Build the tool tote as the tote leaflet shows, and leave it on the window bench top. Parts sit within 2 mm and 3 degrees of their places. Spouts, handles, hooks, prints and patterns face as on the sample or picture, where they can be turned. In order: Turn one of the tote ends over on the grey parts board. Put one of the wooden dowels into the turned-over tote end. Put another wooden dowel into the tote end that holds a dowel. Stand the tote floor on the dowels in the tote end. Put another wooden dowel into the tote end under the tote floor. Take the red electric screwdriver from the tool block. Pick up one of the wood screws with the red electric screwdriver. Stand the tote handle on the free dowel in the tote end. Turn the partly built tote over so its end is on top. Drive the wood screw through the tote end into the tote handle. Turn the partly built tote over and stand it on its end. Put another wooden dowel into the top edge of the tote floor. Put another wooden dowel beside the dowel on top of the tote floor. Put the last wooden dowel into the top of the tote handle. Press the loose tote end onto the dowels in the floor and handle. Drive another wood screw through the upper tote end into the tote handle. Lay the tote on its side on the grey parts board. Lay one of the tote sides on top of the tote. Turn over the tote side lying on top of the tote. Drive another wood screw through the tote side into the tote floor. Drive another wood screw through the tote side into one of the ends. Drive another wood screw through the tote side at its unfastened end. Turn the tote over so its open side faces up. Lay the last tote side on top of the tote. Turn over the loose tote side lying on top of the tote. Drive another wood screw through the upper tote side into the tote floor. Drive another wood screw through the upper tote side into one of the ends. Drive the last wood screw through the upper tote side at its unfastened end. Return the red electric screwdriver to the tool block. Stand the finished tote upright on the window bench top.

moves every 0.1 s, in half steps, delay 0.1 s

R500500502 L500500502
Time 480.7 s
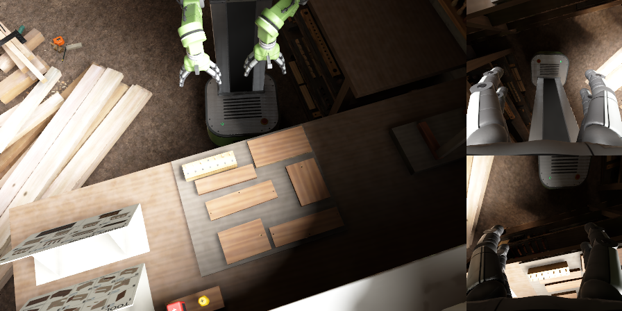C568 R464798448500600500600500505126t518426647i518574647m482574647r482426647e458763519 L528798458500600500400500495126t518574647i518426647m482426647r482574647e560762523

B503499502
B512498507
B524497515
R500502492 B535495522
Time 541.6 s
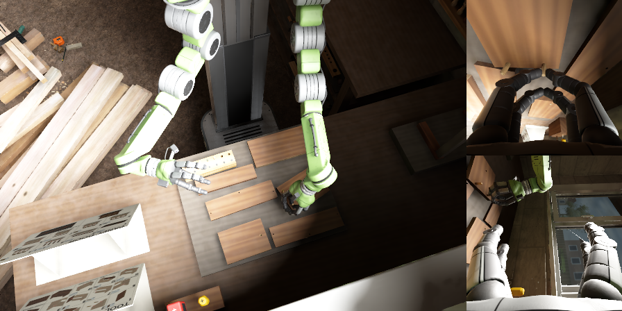C568 R473772336596500473500400500126t518425646i518574647m482574647r482426647e450760419 L549832329471594482554500416003t518508646i518489646m482494645r482505645e563768417

Lt500494498i501510496m500508497r500492497
Lt500498499i500504499m500503499r500497499
Lt500501500i500499500m500499500r500501500
Lt500501500i500499500m500499500r500501500
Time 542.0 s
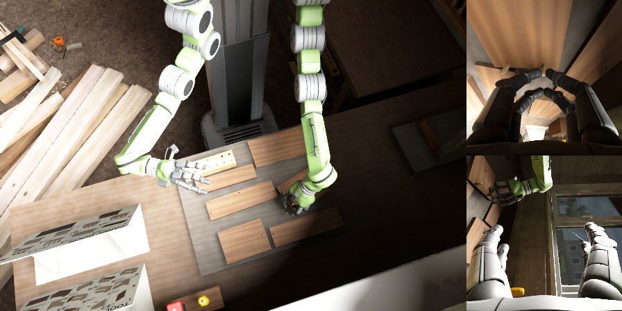C568 R473772336596500473500400500126t518425646i518574647m482574647r482426647e450760419 L549832329471594482554500416004t518509646i518489646m482493645r482506646e563768417

Lt500502500i500498500m500498500r500502500
Lt500502500i500498500m500498500r500502500
Lt500506500i500494500m500494500r500507500
Lt500511500i500489500m500488500r500513500
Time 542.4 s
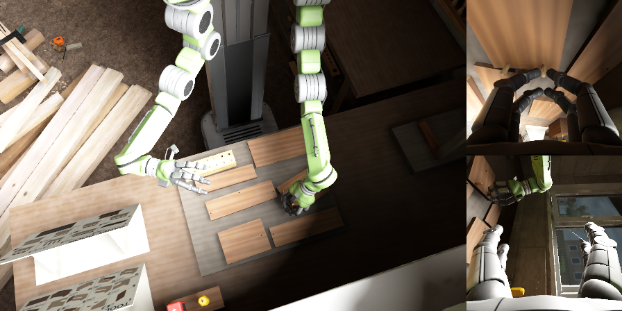C568 R473772335596500473500400500126t518425646i518574647m482574647r482426647e450760419 L549832329471594482554501416009t518511647i518487646m482491646r482508646e563768417

Lt500515500i500484500m500483501r500518501
Lt500518500i500482500m500480501r500520501
Lt500518500i500481500m500479501r500520501
Lt500518500i500481500m500479500r500520500
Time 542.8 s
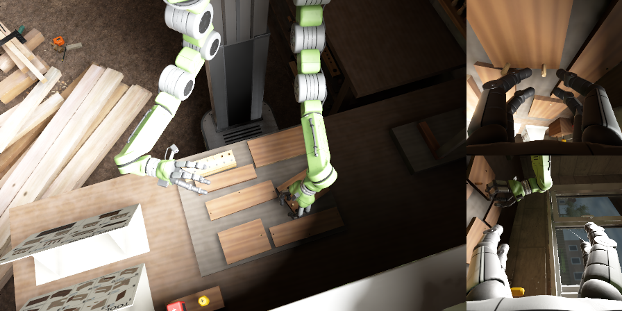C568 R473772336596500473500400500126t518425646i518574647m482574647r482426647e450760419 L549832329471594482553500416038t518526647i518472647m482476646r482524647e563768418

Lt500518500i500481500m500480500r500520500
Lt500518500i500481500m500481500r500520500
Lt500518500i500481500m500481500r500519500
Lt500518500i500481500m500481500r500519500
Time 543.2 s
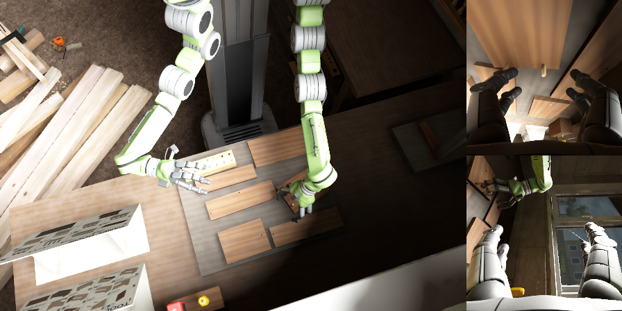C568 R473772335596500473500400500126t518425646i518574647m482574647r482426647e450760419 L549832329471594482553500416084t518549647i518450647m482452647r482548647e563768417

Lt500515500i500478498m500481499r500519499
Lt500512500i500481497m500486499r500514499
Lt500508499i500485496
hold
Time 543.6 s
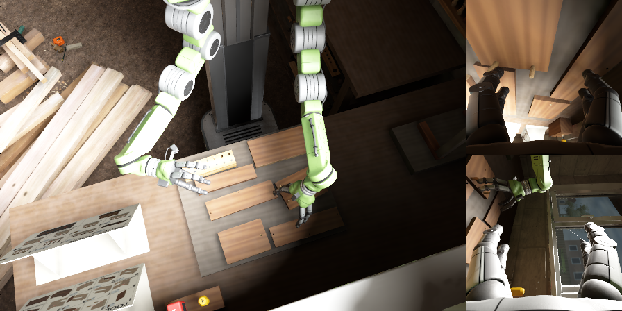C568 R473772335596500473500400500126t518425646i518574647m482574647r482426647e450760419 L549832329471594482553500415126t518570647i518427646m482429646r482571647e563768417

Li500495499
Li500498499
L502498504i500501500
Li500503501
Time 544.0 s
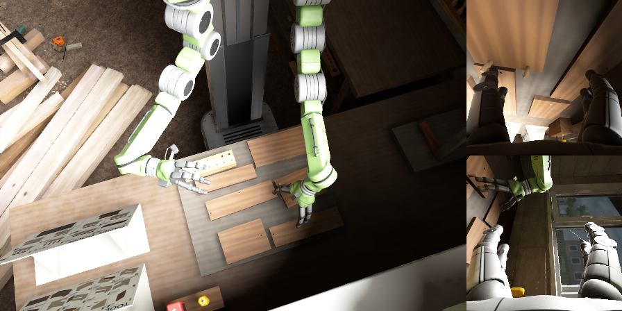C568 R473772335596500473500400500126t518425646i518574647m482574647r482426647e450760419 L549832329471594482553500415126t518574646i518419645m482426646r482574646e563769418

L502496504i500505502
L502496502i500505502
L502494502
L502488502
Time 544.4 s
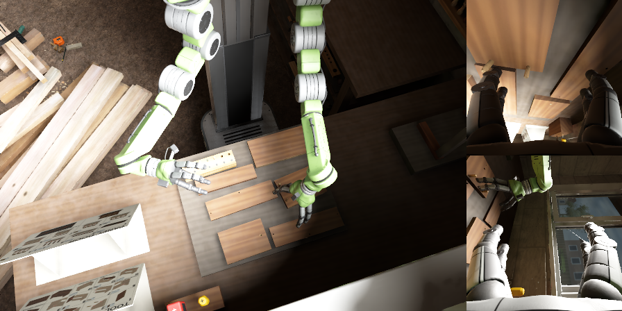C568 R473772336596500473500400500126t518425646i518574647m482574647r482426647e450760419 L549832329471594482553500416126t518574646i518424646m482426646r482574646e563769418

L502478504i500501500
L502468504
L500464508500496500500
L498468516500484498500
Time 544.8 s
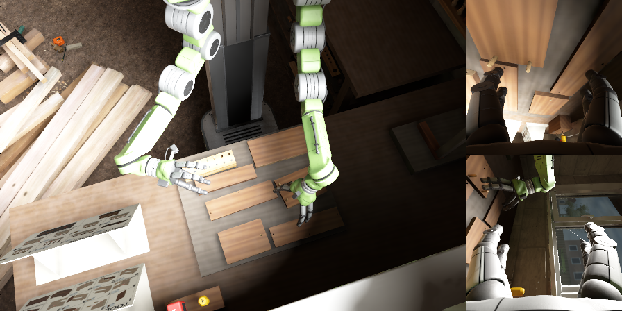C568 R473772335596500473500400500126t518425646i518574647m482574647r482426647e450760419 L549828329471594482554500416126t518574646i518426647m482426646r482574646e563768418

L496478528502468498500
L493488540502452496500
L491496550502442496500
L489500554504436496500
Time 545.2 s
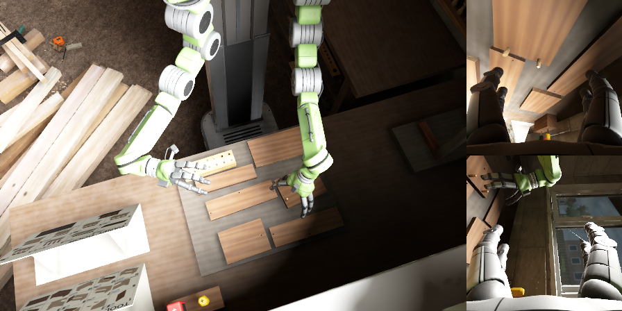C568 R473772335596500473500400500126t518425646i518574647m482574647r482426647e450760419 L548823335479595476575499433126t518574646i518426647m482426646r482574646e561771426

L491500554506434498500
L491502554506432500500
L491504556506432500500
L491502554506432500500
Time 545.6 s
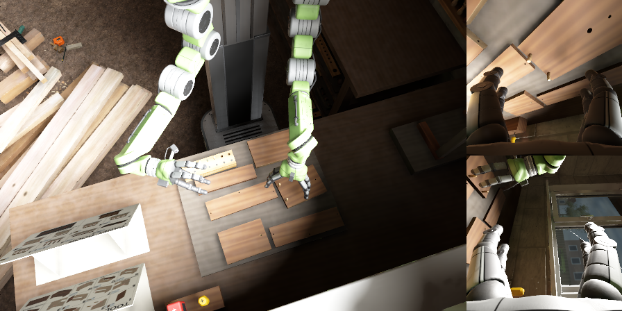C568 R473772336596500473500400500126t518425646i518574647m482574647r482426647e450760419 L546823347493596472597500476126t518574646i518426647m482426646r482574646e557776439

L491502554508432502500
L493504556508432504500
L493504554508432506500
L493504554508430506500
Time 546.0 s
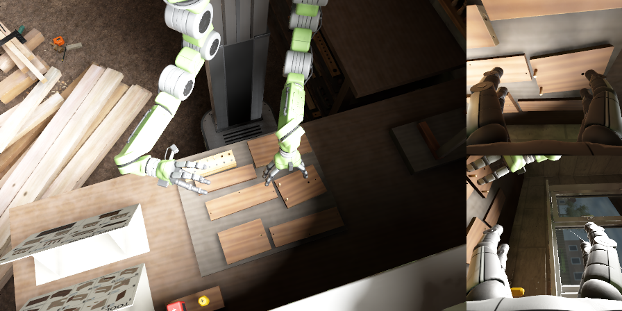C568 R473772336596500473500400500126t518425646i518574647m482574647r482426647e450760419 L545824358505597477597502526126t518574646i518426647m482426646r482574646e555776447

L491504554508430508500
L493506556508432508500
L493508554510432510500
L495508554508430510500
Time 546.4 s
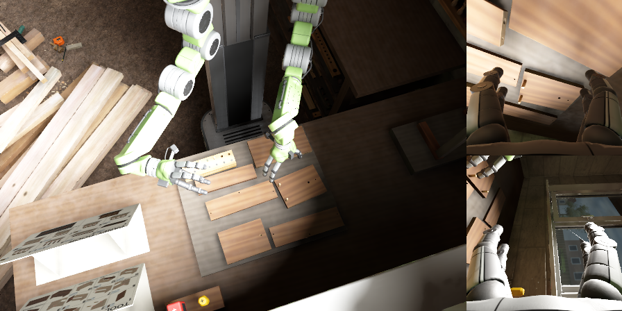C568 R473772335596500473500400500126t518425646i518574647m482574647r482426647e450760419 L543825369509599486572504569126t518574646i518426647m482426646r482574646e555774452

L495508554508430510500
L493510554506432510500
L493512554506432510500
L493514554506432510500
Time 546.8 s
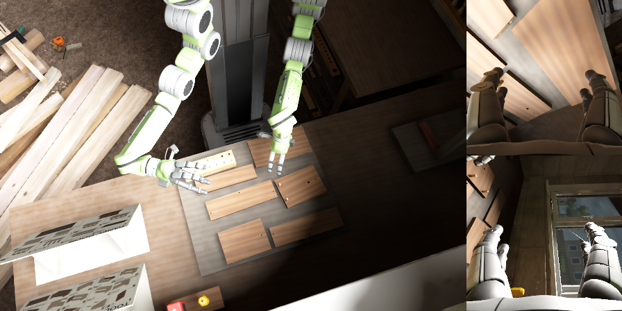C568 R473772335596500473500400500126t518425646i518574647m482574647r482426647e450760419 L541828381506600494529504596126t518574646i518426647m482426646r482574646e556772458

L495514552506434510500
L495514546504442508500
L497512538502450506500
L498508528502466504500
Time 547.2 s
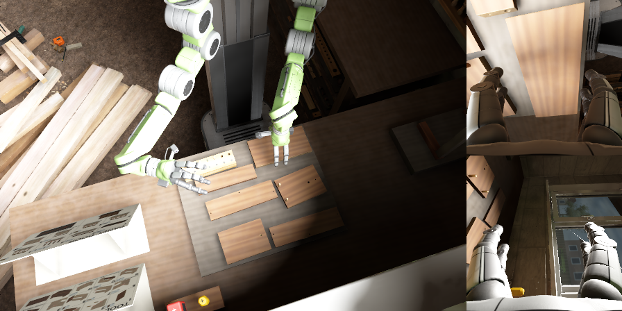C568 R473772336596500473500400500126t518425646i518574647m482574647r482426647e450760419 L540830390502600499488501599126t518574646i518426647m482426646r482574646e558770465

L500504516500480504500
L500500508500492502500
hold
hold
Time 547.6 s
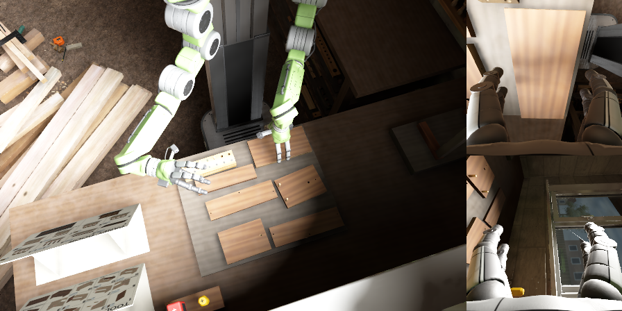C568 R473772336596500473500400500126t518425646i518574647m482574647r482426647e450760419 L539831394500600500471500596126t518574646i518426647m482426646r482574646e559770469

hold
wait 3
L502506502
L502514502
L504522502
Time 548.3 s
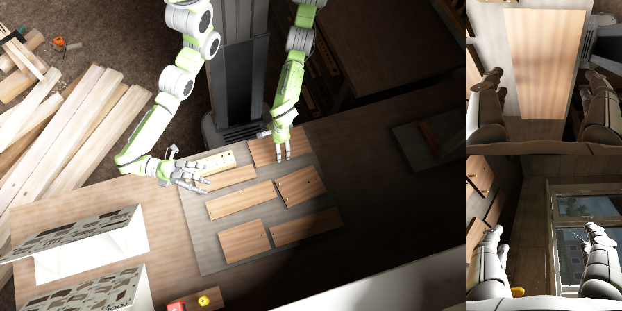C568 R473772336596500473500400500126t518425646i518574647m482574647r482426647e450760419 L539832394500600500471500596126t518574646i518426647m482426646r482574646e559770469

L504526502
L502528502
L500526502
L500520502
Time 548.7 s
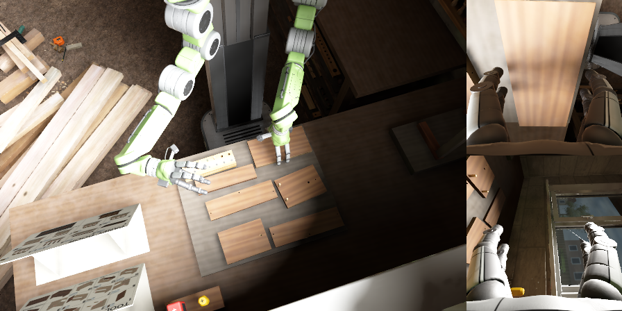C568 R473772336596500473500400500126t518425646i518574647m482574647r482426647e450760419 L540838393500600500471500596126t518574646i518426647m482426646r482574646e559772468

L502512502
L502504502
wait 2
Lt500494500i500505500m500506500r500494500
hold
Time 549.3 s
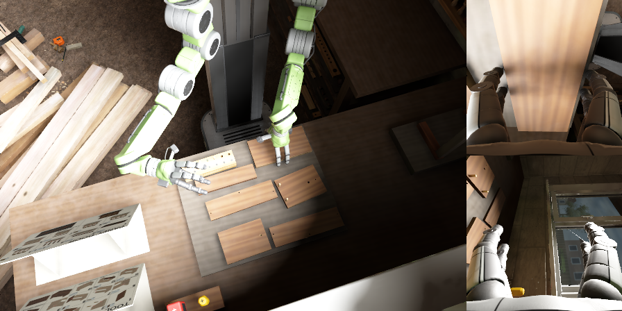C568 R473772336596500473500400500126t518425646i518574647m482574647r482426647e450760419 L540840393500600500471500596126t518574646i518426647m482426646r482574646e559773468

Lt500494500i500505500m500506500r500495500
Lt500496500i500504500m500505500r500495500
Li500505500m500506500r500495500
Lm500501500r500499500
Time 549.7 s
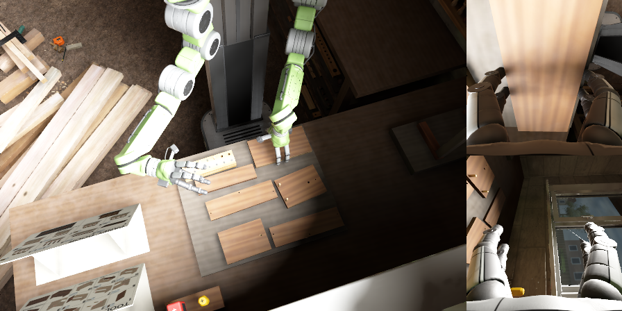C568 R473772336596500473500400500126t518425646i518574647m482574647r482426647e450760419 L540840393500600500471500596119t518567646i518432647m482433646r482567647e559773468

Lt500493503i500513503m500514503r500487503
Lt500474504i500539503m500541502r500459502
Lt500456501i500564494m500565493r500434493
Lt500451498i500570489m500571488r500428488
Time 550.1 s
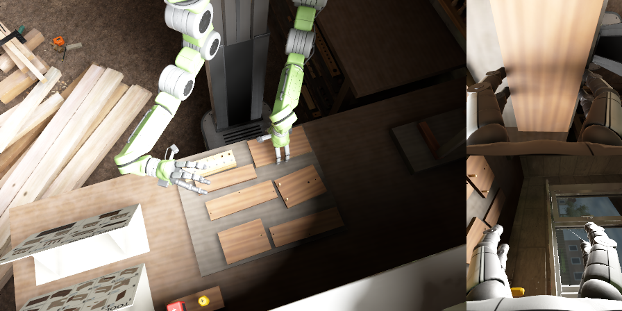C568 R473772335596500473500400500126t518425646i518574647m482574647r482426647e450760419 L540840393500600500471500596115t518566647i518435647m482435647r482566647e559773468

L500496502
L500486502
L502468498498498502500
L506450488496498508500
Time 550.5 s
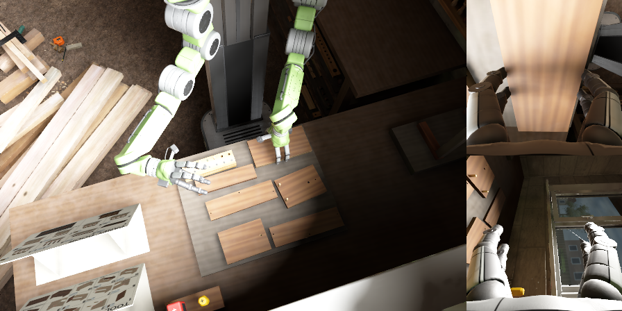C568 R473772335596500473500400500126t518425646i518574647m482574647r482426647e450760419 L540840393500600500471500596113t518565648i518436647m482436647r482565647e559773468

L510434472492496518500
L517426454485494532500
L521422438483492542500
L521420430481492546500
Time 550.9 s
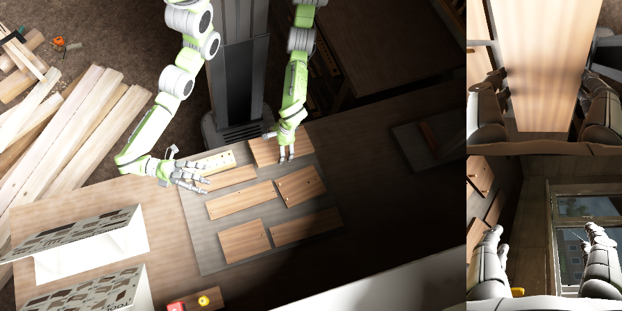C568 R473772336596500473500400500126t518425646i518574647m482574647r482426647e450760419 L541827387486599494468502595113t518565648i518436647m482436647r482565647e559769468

L517420428477492548500
L513422430477492548500
L511428434477492548500
L511434436477492548500
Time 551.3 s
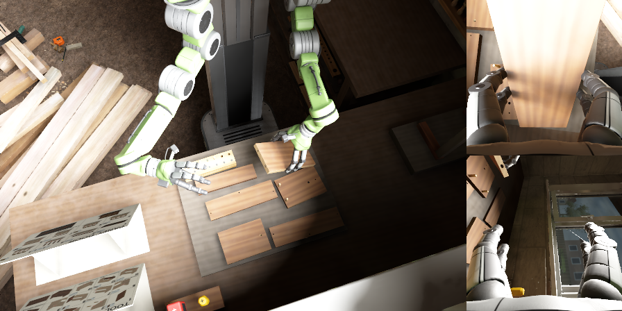C568 R473772335596500473500400500126t518425646i518574647m482574647r482426647e450760419 L544811372454586478462503592113t518564648i518436647m482436647r482565647e562767461

L509444440477494548500
L509452442475494548500
L509464446475492548500
L511476448477492548500
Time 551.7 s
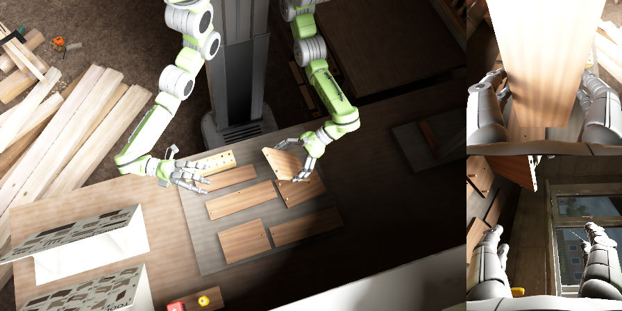C568 R473772336596500473500400500126t518425646i518574647m482574647r482426647e450760419 L544799359432565465457503590113t518564648i518436647m482436647r482565647e566767454

L511488452477492548500
L511500456475492546500
L511510462477494544500
L513518468481494538500
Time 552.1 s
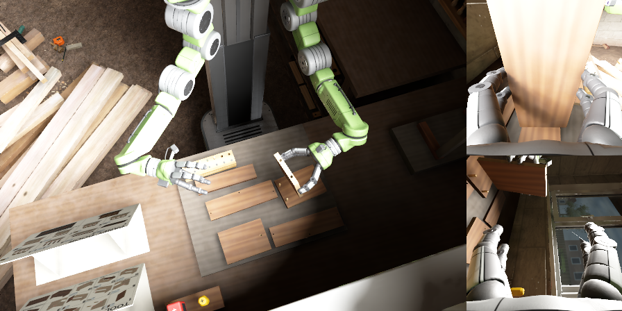C568 R473772335596500473500400500126t518425646i518574647m482574647r482426647e450760419 L546794346416526452451502587113t518564648i518436647m482436647r482565647e571771448

L510518476485494530500
L506514486490496520500
L504506494494498510500
L500502500498498504500
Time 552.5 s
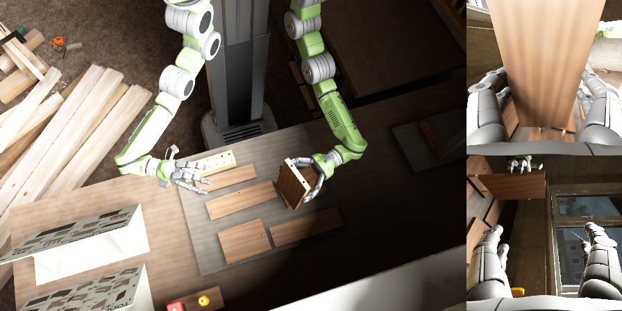C568 R473772335596500473500400500126t518425646i518574647m482574647r482426647e450760419 L549797340415502448448500585113t518564648i518436647m482436647r482565647e574775442

hold
hold
hold
hold
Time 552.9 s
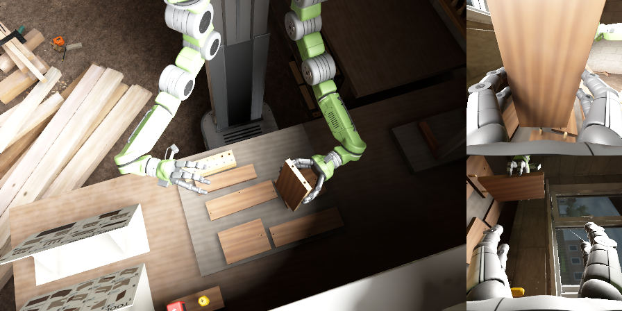C568 R473772336596500473500400500126t518425646i518574647m482574647r482426647e450760419 L549798339415500447447500585113t518564648i518436647m482436647r482565647e574775441

hold
Lt500453498i500570489
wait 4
L500496504
hold
hold
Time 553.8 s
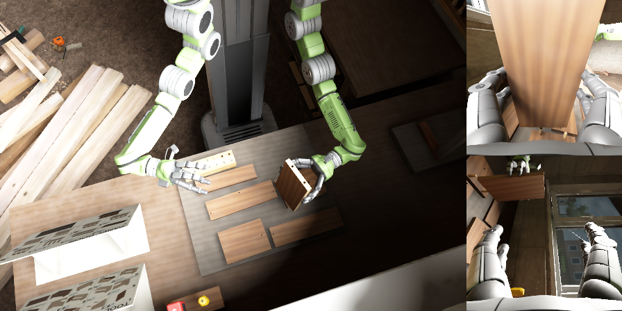C568 R473772335596500473500400500126t518425646i518574647m482574647r482426647e450760419 L549798340415500447447500585113t518565648i518436647m482436647r482565647e574775442

L500496502
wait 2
L498498508500504498500
L494496514500510496500
L492494520502516494500
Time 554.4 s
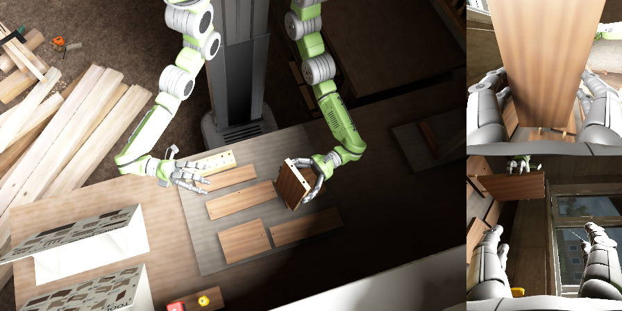C568 R473772335596500473500400500126t518425646i518574647m482574647r482426647e450760419 L548798340415500448448500585113t518565648i518436647m482436647r482565647e574775441

L490494524502518494500
L492496522502516494500
L494496518502512496500t501454498m500571487r500428487
hold
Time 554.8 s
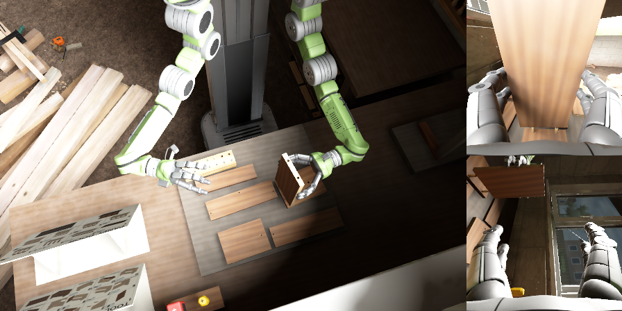C568 R473772335596500473500400500126t518425646i518574647m482574647r482426647e450760419 L546797345409506459459501591113t518565648i518436647m482436647r482565647e575773440

L500496504500502500500
hold
hold
L500498504
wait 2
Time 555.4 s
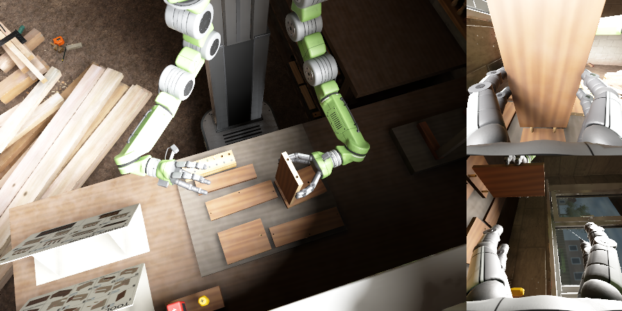C568 R473772335596500473500400500126t518425646i518574647m482574647r482426647e450760419 L546797345408506460460501592113t519565648i518436647m482436647r482565647e575773439

hold
L500498502
L500500502
L500504502
L500506504
L500508504
